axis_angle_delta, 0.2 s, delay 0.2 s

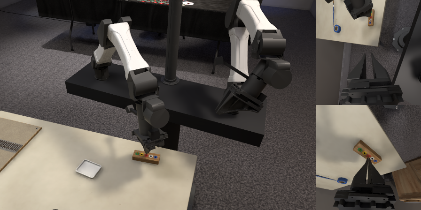R 385 67 42, 20 22 -96, -75 66 -1, 1. L 274 264 200, 44 -35 -83, -89 -33 -33, 16. Camera 917 296 679, -75 -27 -61, -37 93 3

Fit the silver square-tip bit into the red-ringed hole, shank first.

right position: 0.0 0.0 -0.3; rotation: 0.75 -0.66 -0.01 0.1; gripper: 0.0
left position: 0.0 0.0 0.0
